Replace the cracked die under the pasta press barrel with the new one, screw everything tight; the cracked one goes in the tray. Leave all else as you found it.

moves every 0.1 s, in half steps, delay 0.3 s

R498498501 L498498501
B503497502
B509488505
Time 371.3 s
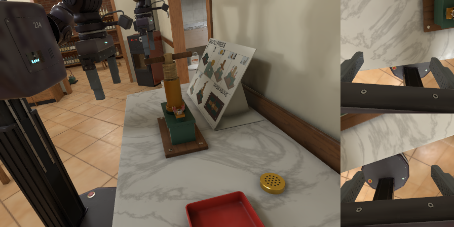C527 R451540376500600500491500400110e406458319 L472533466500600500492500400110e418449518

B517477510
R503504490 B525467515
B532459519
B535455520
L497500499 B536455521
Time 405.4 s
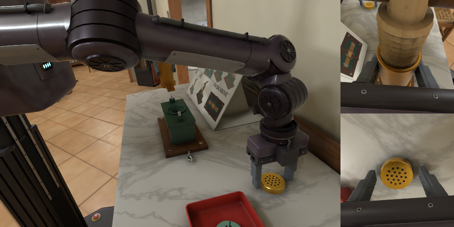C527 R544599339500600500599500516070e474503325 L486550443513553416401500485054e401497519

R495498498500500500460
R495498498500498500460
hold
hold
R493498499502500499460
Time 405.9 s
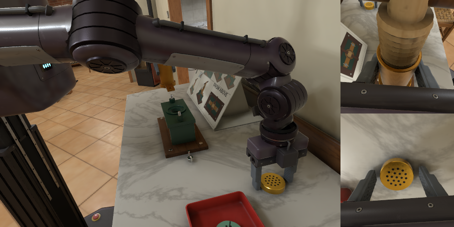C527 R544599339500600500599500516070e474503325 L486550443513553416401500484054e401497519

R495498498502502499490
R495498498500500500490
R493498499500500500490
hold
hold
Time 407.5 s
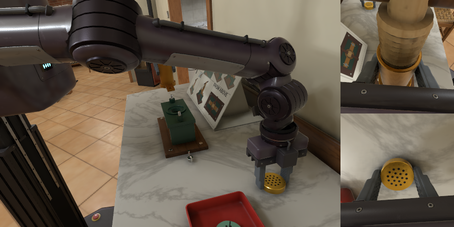C527 R544599339500600500599500516052e474503325 L486550443513553416401500484054e401497519

R493454499
R491428504
R482414514
R463422537e494444479
R446444559
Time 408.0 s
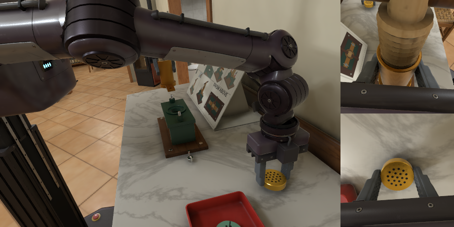C527 R544593339500600500599500516052e474497321 L487550443513553416401500485054e401498519

R440456570
R441460573e497474503 L497494499
R441462573e497466514
R439460572e496460521
R437462573e495464526
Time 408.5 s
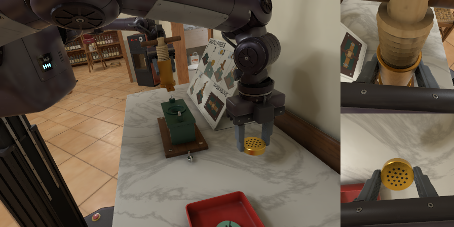C527 R533576354501600500599499516052e471485315 L486550443513553416401500484054e401498519

R439464572e498470531
R439468574e498470538
R438476575e498474542
R436482577
R436488577
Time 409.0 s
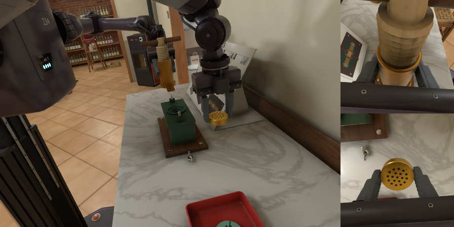C527 R517567375500600500599500516052e470474321 L486550443513553416401500485054e401497519

R436492577e497486557
R438498575e494484561
R440504572e498502559
R444516564e500516554
R464528538
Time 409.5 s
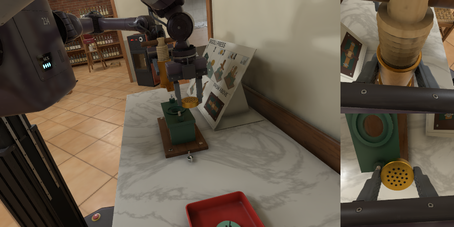C527 R500564397500600500599500516052e469470334 L486550443513553416401500485054e401497519

R486534512
R496522500
hold
hold
hold
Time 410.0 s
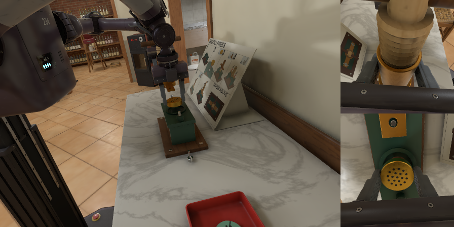C527 R491571409500600500599500516052e470475341 L486550443513553416401500484054e401498519

hold
hold
R501498497
R503498497
hold
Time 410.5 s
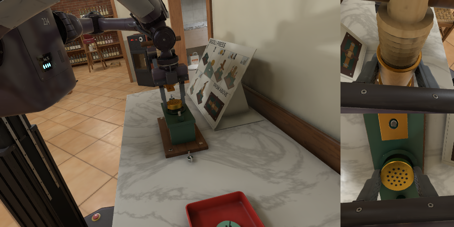C527 R491571409500600500599500516052e470475341 L486550443513553416401500484054e401498519

hold
hold
R495504498
R495514498
R496516500
R497512499
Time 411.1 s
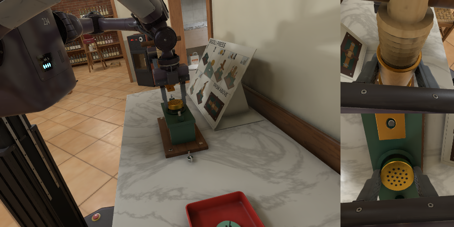C527 R492571409500600500599500516052e470475342 L486550443513553416401500485054e401498519

hold
R497498497
hold
hold
R497498497500500500516
